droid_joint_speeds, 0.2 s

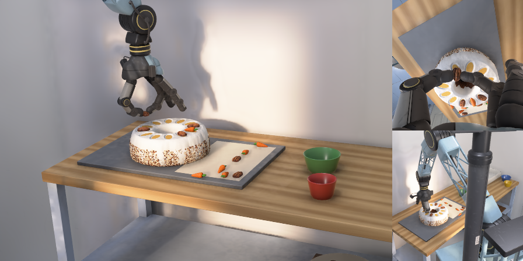R joints -16 43 -12 101 14 38 0, 733 76 122, -1 0 -100, 100 -8 -1, 12, tips 0 -20 158, 30 111 168, 0 16 160, -30 111 168. Torso joints 606. Base. Camera -303 -1434 669, 60 74 -32, 76 -64 -6

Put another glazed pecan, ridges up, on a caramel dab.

[0.03, 0.16, -0.06, -0.33, 0.04, 0.20, 0.19, 1.00, 0.000, 0.000, 0.000, 0.000, 0.000, 0.000, 0.000, 0.000, 0.000, 0.000, 0.000, 0.000, 0.000, 0.000, 0.000, 0.00]
